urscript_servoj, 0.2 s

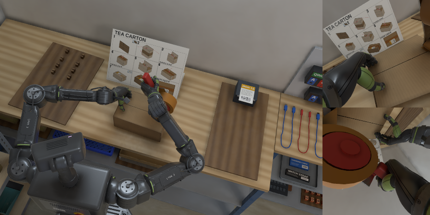R joints 77 51 -42 114 -121 71 97, 573 -225 310, 98 -19 -6, 13 83 -54, 0, tips 1 51 116, 19 31 78, 5 41 79, -9 28 77, -19 28 76. L joints 104 13 -96 92 67 -65 85, 527 -84 122, 1 -24 -97, -99 11 -4, 68, tips 15 -5 124, 21 -88 125, 4 -88 125, -12 -89 121, -27 -91 109. Torso joints 305. Base. Camera -348 -345 1582, 52 5 -85, 20 -98 7
servoj([1.3402, 0.8923, -0.7268, 1.9847, -2.1091, 1.2385, 1.6945]) # right
rq_move(255) # right
set_thumb([0.001, 0.051, 0.116]) # right
set_index([0.019, 0.031, 0.078]) # right
set_middle([0.005, 0.041, 0.079]) # right
set_ring([-0.009, 0.028, 0.077]) # right
set_little([-0.019, 0.028, 0.076]) # right
servoj([1.8165, 0.2285, -1.6798, 1.6095, 1.1725, -1.1309, 1.4880]) # left
rq_move(75) # left
set_thumb([0.015, -0.005, 0.124]) # left
set_index([0.021, -0.088, 0.125]) # left
set_middle([0.004, -0.088, 0.125]) # left
set_ring([-0.012, -0.089, 0.121]) # left
set_little([-0.027, -0.091, 0.109]) # left
set_torso([0.305])
set_base([0.000, 0.000, 0.0000])

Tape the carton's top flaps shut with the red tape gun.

servoj([1.3392, 0.8780, -0.7326, 1.9832, -2.1249, 1.2368, 1.7092]) # right
set_thumb([0.004, 0.063, 0.112]) # right
set_index([0.018, 0.030, 0.072]) # right
set_middle([0.005, 0.039, 0.071]) # right
set_ring([-0.008, 0.026, 0.070]) # right
set_little([-0.016, 0.027, 0.072]) # right
servoj([1.7954, 0.2234, -1.7025, 1.6148, 1.1373, -1.1179, 1.5089]) # left
rq_move(81) # left
set_thumb([0.014, -0.009, 0.125]) # left
set_middle([0.003, -0.089, 0.126]) # left
set_base([0.000, 0.000, -0.0002])
